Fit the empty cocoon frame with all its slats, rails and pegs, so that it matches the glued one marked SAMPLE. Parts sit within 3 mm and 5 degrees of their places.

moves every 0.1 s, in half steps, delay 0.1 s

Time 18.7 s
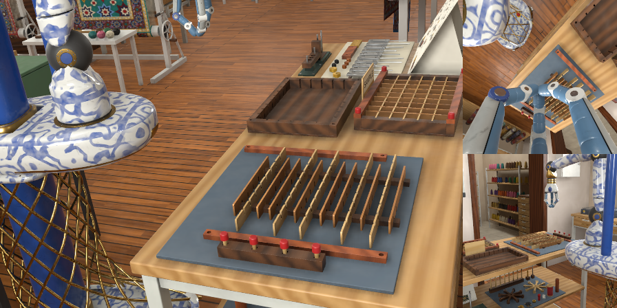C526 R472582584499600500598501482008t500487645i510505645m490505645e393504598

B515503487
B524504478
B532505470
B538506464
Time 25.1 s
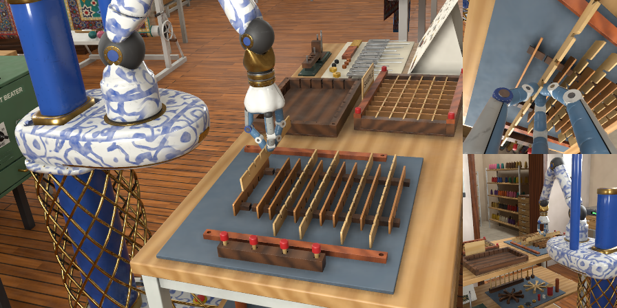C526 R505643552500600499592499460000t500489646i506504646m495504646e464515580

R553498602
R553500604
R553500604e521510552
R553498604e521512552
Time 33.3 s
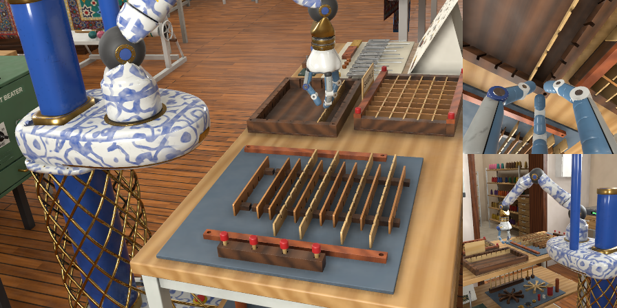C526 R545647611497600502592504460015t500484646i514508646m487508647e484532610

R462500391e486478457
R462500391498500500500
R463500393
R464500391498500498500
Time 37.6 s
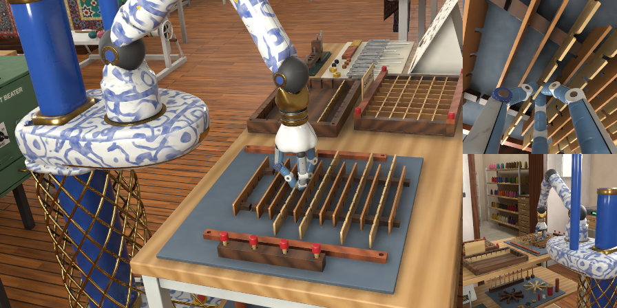C526 R518660531500600500592500460001t500489646i507505645m495504646e480533565

Ri483490488m517489487
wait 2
R500476500
R500452502
R503432514
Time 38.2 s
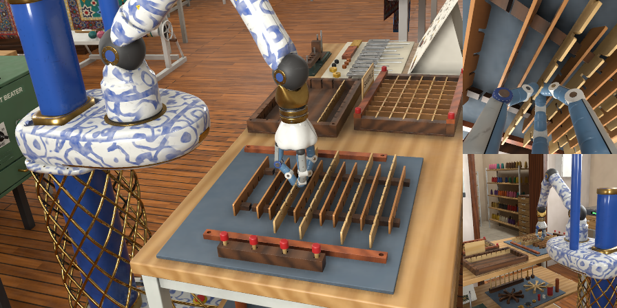C526 R518656531500600500592500461000t500490646i506504645m495504645e478530566

R507426530t500516491
R515440561
R522464588
R527484606
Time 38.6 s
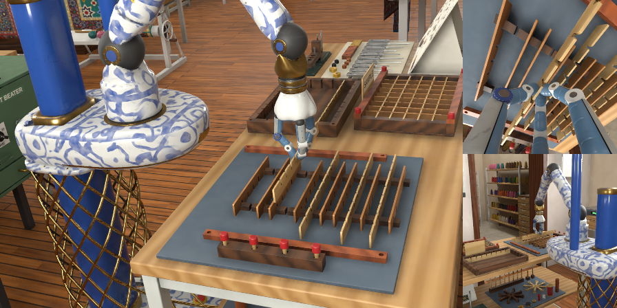C526 R520644540500600500592500461000t500490646i506504645m495504645e474524573

R530492612
R530498614
R528500614e507498560
R528500614
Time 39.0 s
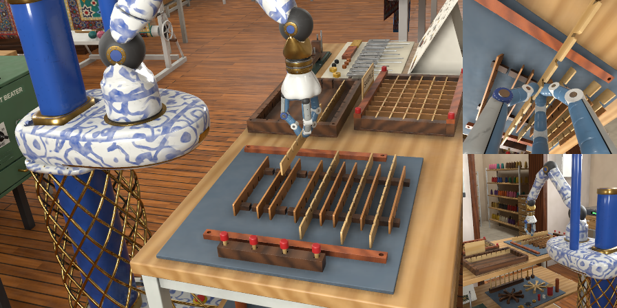C526 R527643566500600499592500460000t500490646i506504645m495504645e474521588

R528498616
R528500614
R530500614
R530500614
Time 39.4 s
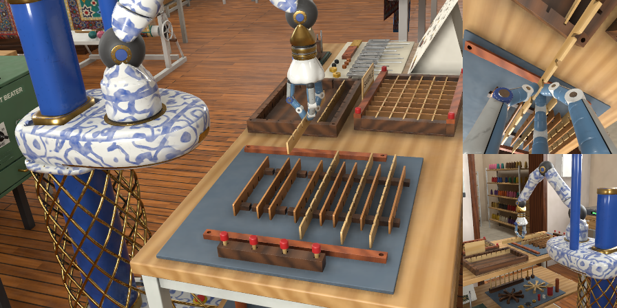C526 R532643587500600499592500460000t500490646i506504645m495504645e475521597

R528498614
R528498614
R528498614502502500500
R528500612
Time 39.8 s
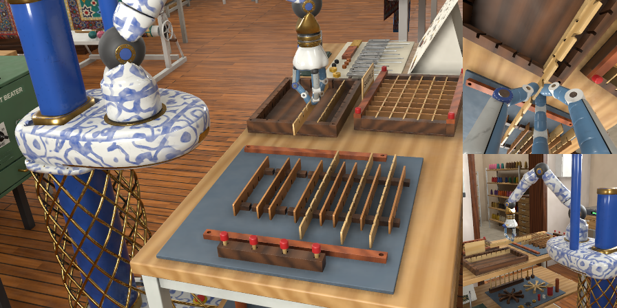C526 R538643611499600499592500460000t500490646i506504645m495504645e477525608

R530500614
R528502612
R528504612
R525512600
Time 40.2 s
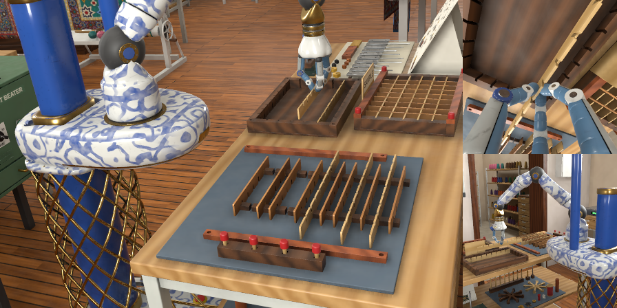C526 R545643638499600500591501460000t500490646i506504645m495504645e480533622

R521520582
R515534555e513540537
R509540533
R505528516
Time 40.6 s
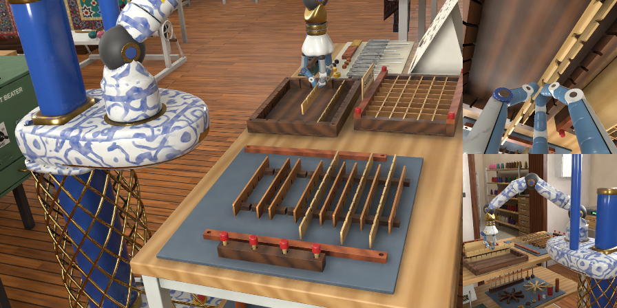C526 R548650651499600500592501460000t500490646i506504645m495504645e484542630

hold
R500500498
hold
hold
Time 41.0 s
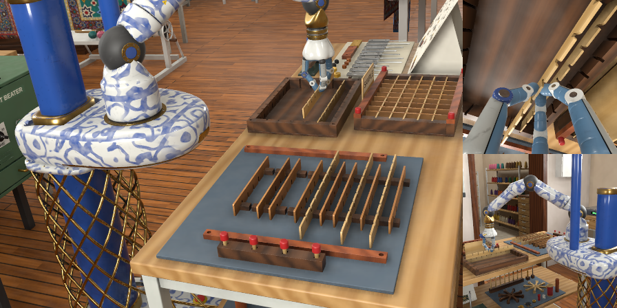C526 R549651652499600500592501460000t500490646i506504645m495504645e484543630

R500502500502500500500
R498502500504500502500
R498504500504500504500
R498504500504498504500
R498506500
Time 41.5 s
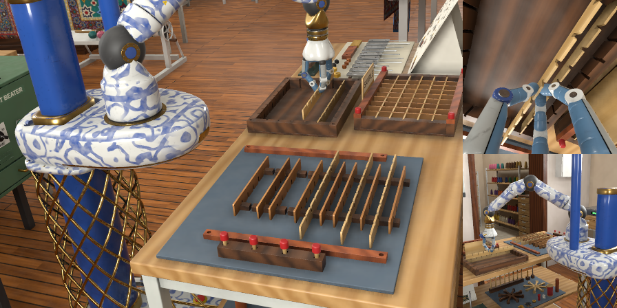C526 R548652652498600502592503460000t500490646i506504645m495504645e485543629

R500506498502500502500
R502504498
R504502498
R504500498
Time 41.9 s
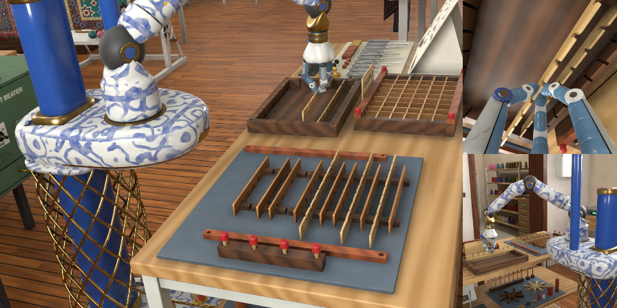C526 R548653652497600504592504460000t500490646i506504645m495504645e486544628

R504500498
R502502496498500500500
R500504496496500500500
R496504498
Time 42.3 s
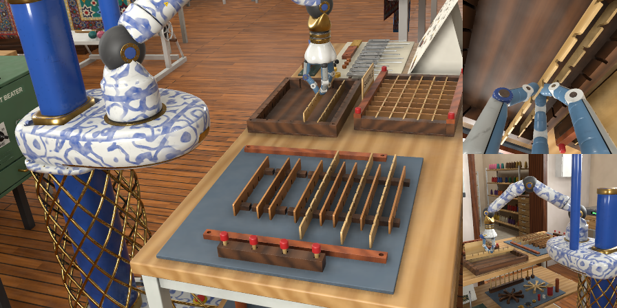C526 R549653651497600503592504460000t500490646i506505645m495504645e486544628

R496502500
R494500501
hold
R500502500
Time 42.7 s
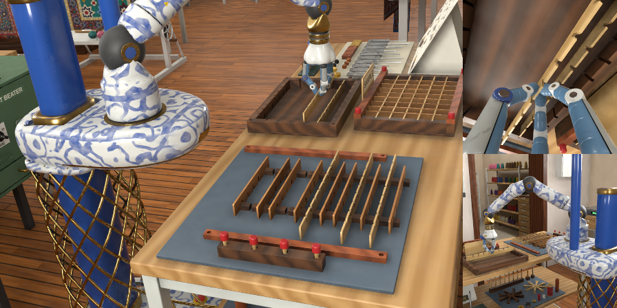C526 R548654651497600502592504460000t500490646i506504645m496504645e486544629

R502502500
R502504500
R502506500
R500506500
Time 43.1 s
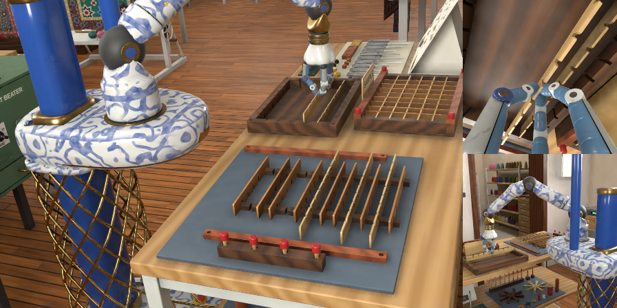C526 R549655651497600502592504460000t500490646i506505645m495504645e486545629

hold
R500500500
hold
R500502500
R500510500
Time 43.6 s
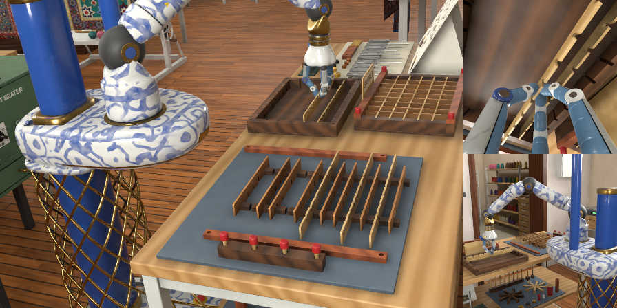C526 R549655651497600502592504460000t500490646i506505645m495504645e487545629

R500520500
R500526500
R500524500
R500516500
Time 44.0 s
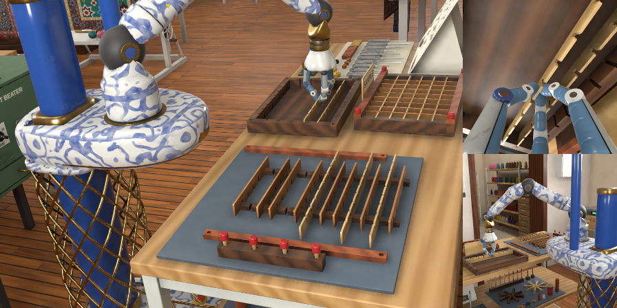C526 R549660651496600502592504460000t500490646i506505645m495504645e488548630

R500506500500500500500
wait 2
Rt500512494i488492492m513491491
R502498500t500504498i496497497m505497497
Rt500499500i501500500m499500500
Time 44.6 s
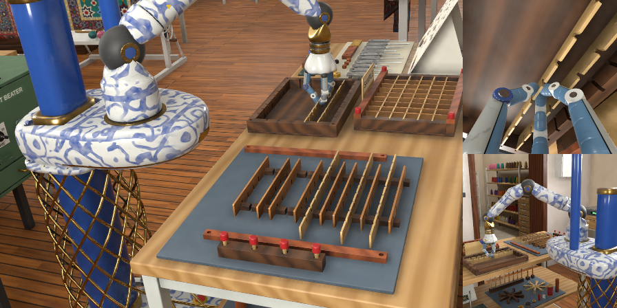C526 R549661651496600502592504460000t500490646i506505645m495504645e488549630

R504498498t500499500i501501500m499501500
R502494498t500499500i501501500m498501500
R500490498t500499499i501501499
R500484500t500498499i502501500m497502500
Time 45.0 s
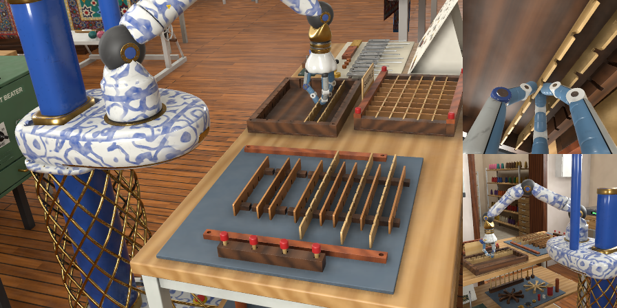C526 R549660651496600502592504460006t500486647i508506645m493505646e488548630

R500478500t500498499i502501500
R498484500t500498499
Rt500499500i502501501m496502500
Ri503501501
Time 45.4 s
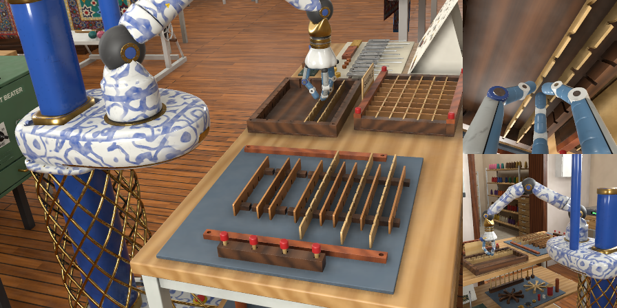C526 R549657651496600502592504460010t500484646i510507645m491507646e487547629

Rm496501500
R500494496
R499474484i502501501m498500501
R495452468
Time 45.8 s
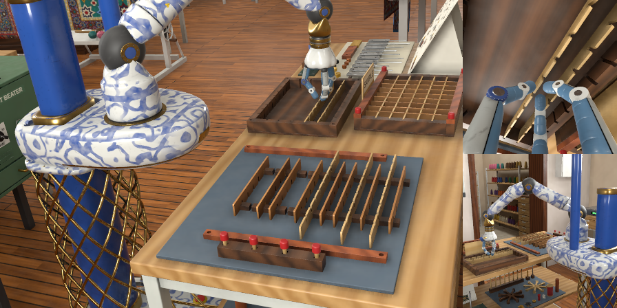C526 R549656651496600502592504460015t500484646i513508646m487508646e487545628

R490450437
R486464409
R485482391498500500500
R482492385
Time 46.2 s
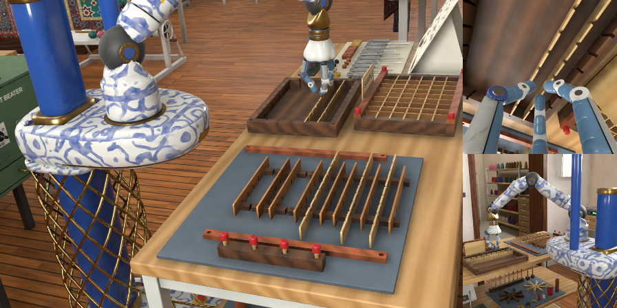C526 R547647636497600502592504460016t500484646i514508647m486508647e483535619

R482498385
R482500383498500500500
R482500383
R482498383
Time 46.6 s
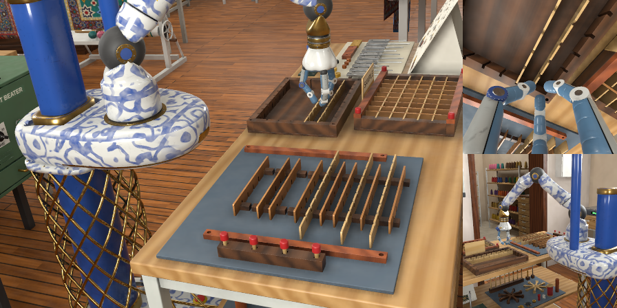C526 R544647615497600501592503460016t500484646i514508647m486508647e483531611

R484500383500500500500
R484500383500500498500
R482500383
R482498383
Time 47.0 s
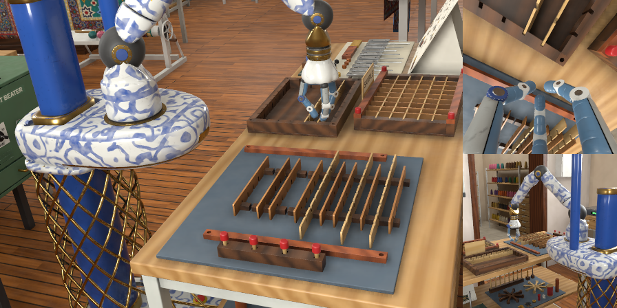C526 R540647590498600502592502460016t500484646i514508647m486508647e482527598

R482500383498500500500
R482500383
R482500383
R482500385498500498500
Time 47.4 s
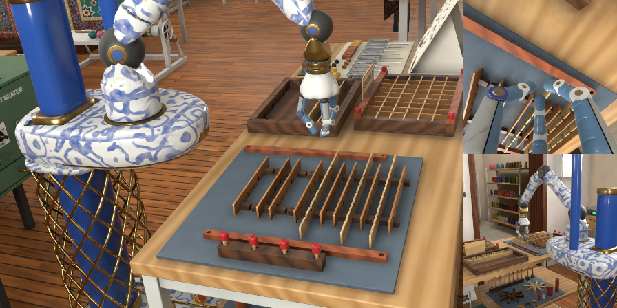C526 R536647566499600501592501461016t500484646i514508647m486508647e481527586

R484500383
R482502385
R483508393e504520451
R486514409
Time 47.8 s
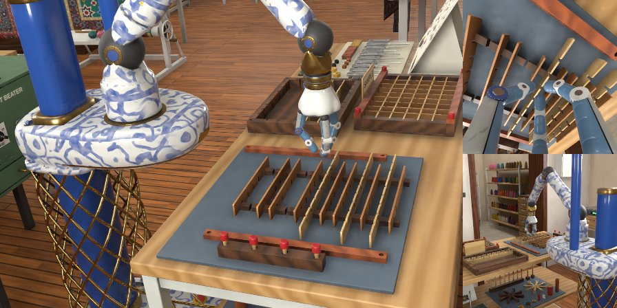C526 R532647538500600501592501461016t500484646i514508647m486508647e481531571

R490526435
R494534458498500498500
R498526480
hold
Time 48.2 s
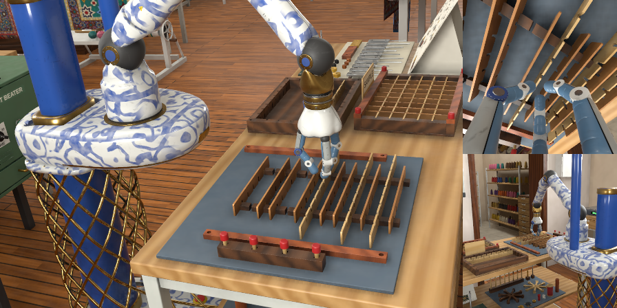C526 R530653526500600501592500461016t500484646i514508647m486508647e483536565

hold
hold
R500514500
R500528500
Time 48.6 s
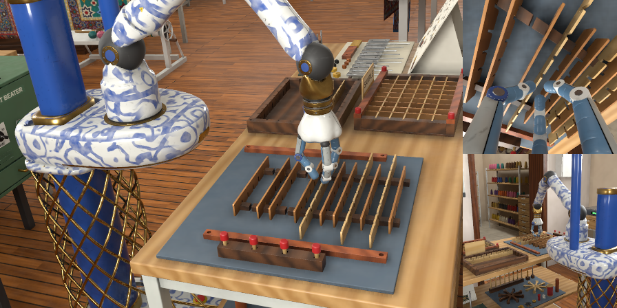C526 R530654526500600500592500461016t500484646i514508647m486508647e483535565

R500532500
R500528500
R500516500
hold
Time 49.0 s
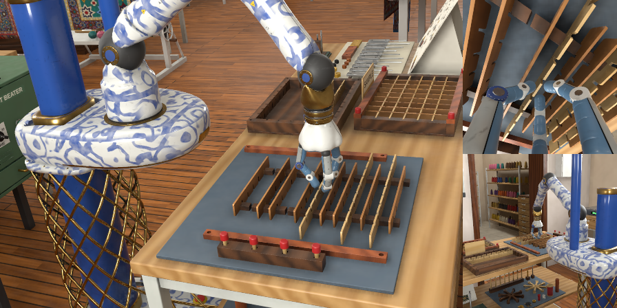C526 R530659526500600500592500461016t500484646i514508647m486508647e485539563

hold
Rt500504500i496497500m505497500
R500500500
Rt500504501i495497500m505497500
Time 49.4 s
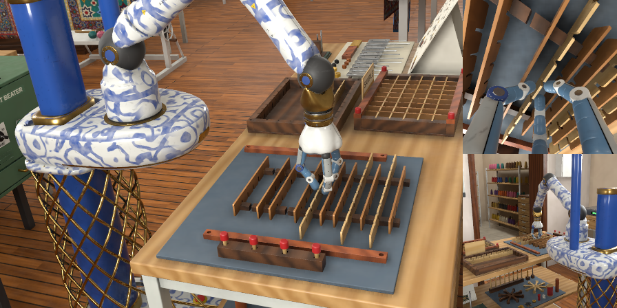C526 R530660526500600500592500461015t500485646i513508647m487508647e485539563

Rt500504501i495497500m505497500
Rt500499500i495497500m505497500
Rt500499499i499499499m506496499
Rt500507497i495497497m505496497
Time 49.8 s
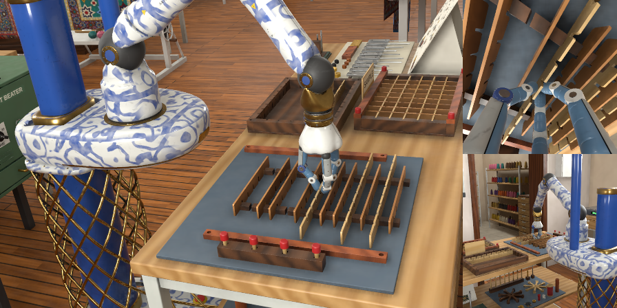C526 R530660526500600500592500461005t500487648i508505648m493505648e485539563

Rt500514494i488493491m512493491
Rt500519491i481489486m518489485
Ri480488486m519488485
Rt500517490m518488486
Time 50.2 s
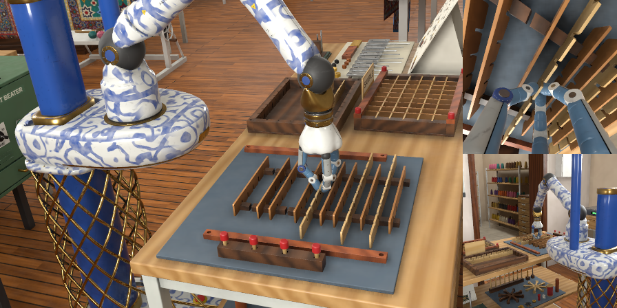C526 R530660526500600500592500460001t500489647i506504646m495504646e485539563

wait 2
R500478500
R500454502
R501434510
R502428524t500517491
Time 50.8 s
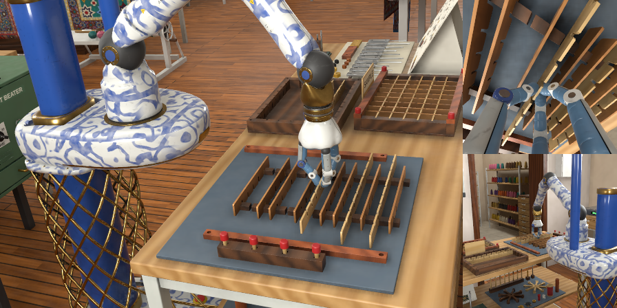C526 R530656526501600500592499461000t500490646i506504646m495504646e484537564

R503440554
R505458584
R507478604
R510490610
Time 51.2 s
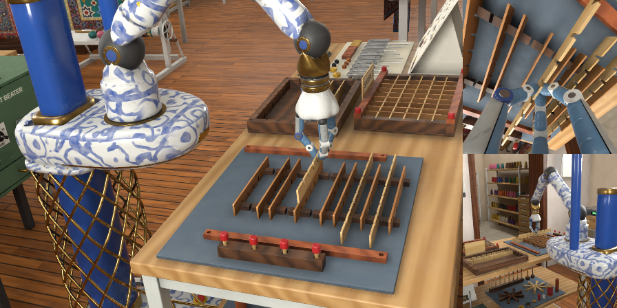C526 R531644536501600500592499461000t500490647i506504646m495504646e479528573

R510498612
R510500612
R508500612
R508500614
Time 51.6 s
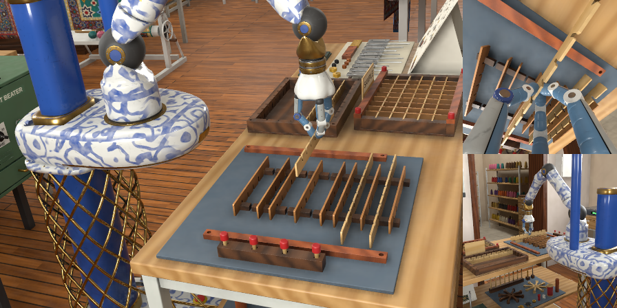C526 R533643562500600499592499460000t500490647i506504646m495504646e477523587

R508500614
R508500612
R510498614
R510498612502502500500
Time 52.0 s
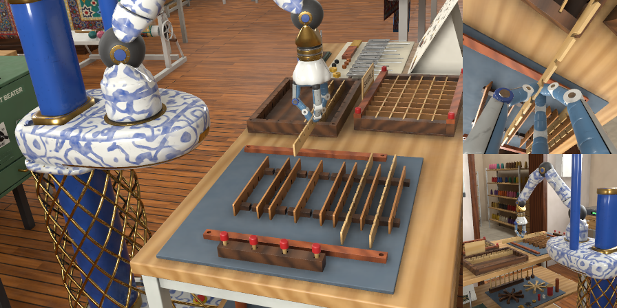C526 R535643583500600499592499461000t500490647i506504646m495504646e476523596

R508500612
R508500612e499510558
R508500614
R510498614
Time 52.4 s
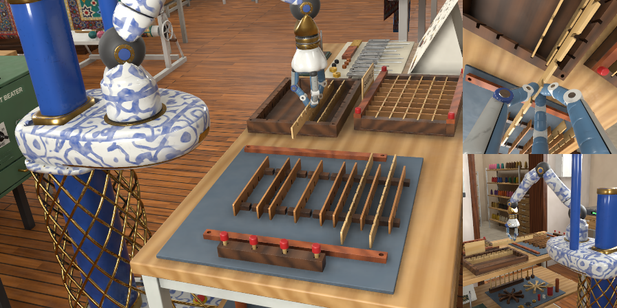C526 R537642607500600500591500460000t500490647i506504646m495504646e476524607

R508498612
R508500612
R508502612
R508506610
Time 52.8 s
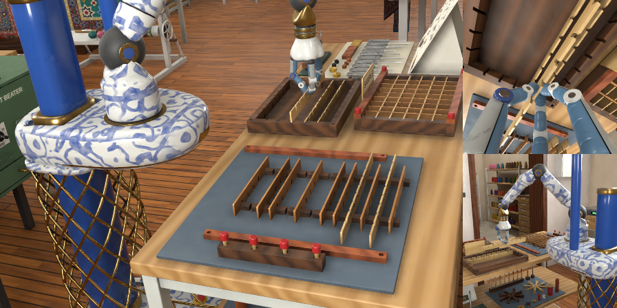C526 R538642631500600499591500460000t500490647i506504646m495504646e476527618

R508514596
R507522578
R505532554
R503538532
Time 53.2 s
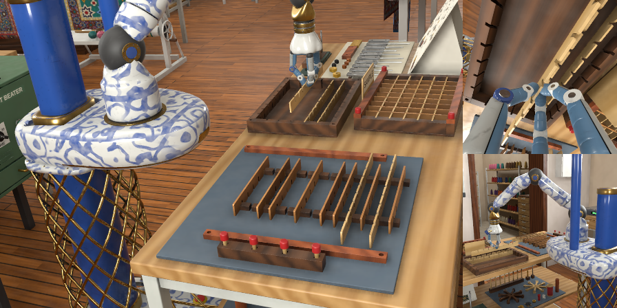C526 R540646652500600499592500460000t500490647i506504646m495504646e478536630

R501526514
hold
hold
hold
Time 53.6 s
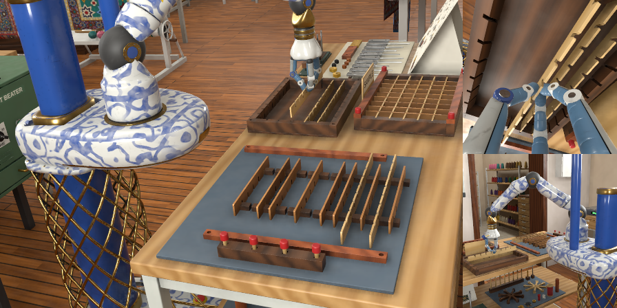C526 R540651655500600500592500460000t500490647i506504646m495504646e479538631

R500502500502500502500
R500504500504500504500
R500504500506500503500
R500504500506500503500
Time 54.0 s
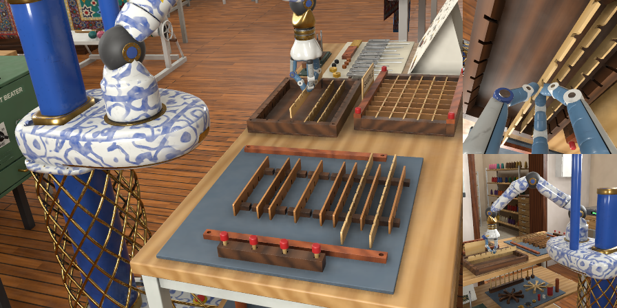C526 R540651655499600501592501460000t500490647i506504646m495504646e480538631

R498504498
R500506498
hold
R504502498
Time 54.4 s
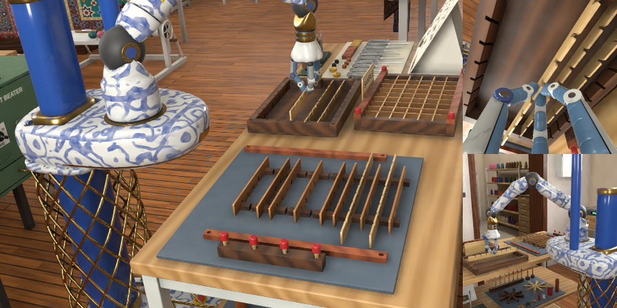C526 R540652655497600504591504460000t500490647i506504646m495504646e481539629

R504500498
R504502498
R502502496498500500500
R500504496496500500500
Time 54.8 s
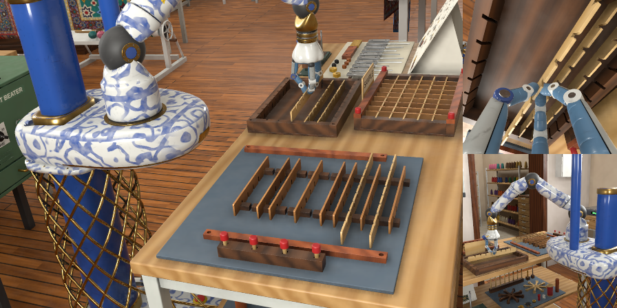C526 R541653655497600504591504460000t500490647i506504646m495504646e482539629

R498504498
R496502500
R494500501
R494500501
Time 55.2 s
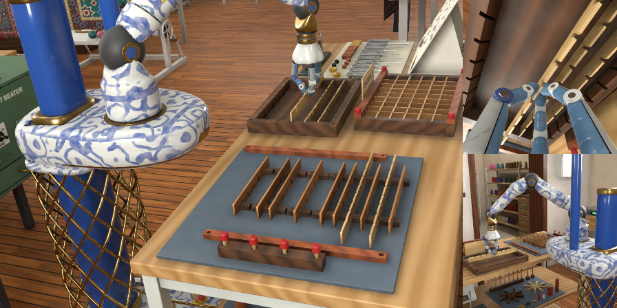C526 R541654655497600502591504460000t500490647i506504646m495504646e482540630

R500500500
R502502500
R502506500
R502508500
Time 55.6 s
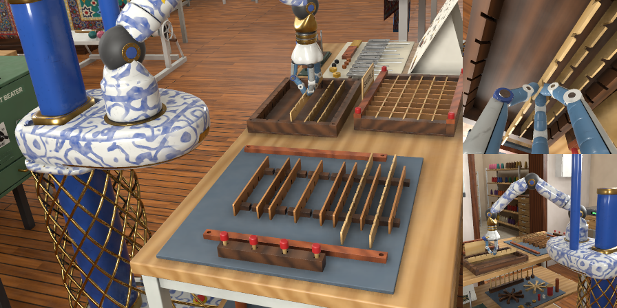C526 R540654655497600502591503460000t500490647i506504646m495504646e482540630

hold
R500502500
hold
hold
